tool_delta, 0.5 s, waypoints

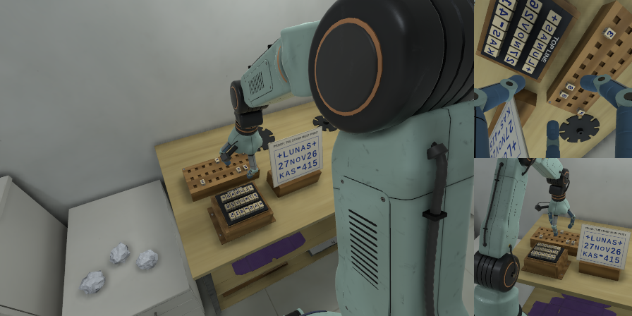R 19 524 472, -4 100 8, -41 -9 91, 76, tips 0 -47 147, 40 23 147, -40 23 146. Base. Camera 705, 0 73 69, 100 0 0

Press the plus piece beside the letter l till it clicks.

R592447455500500500566t500464500i532519500m469518500 B500500500
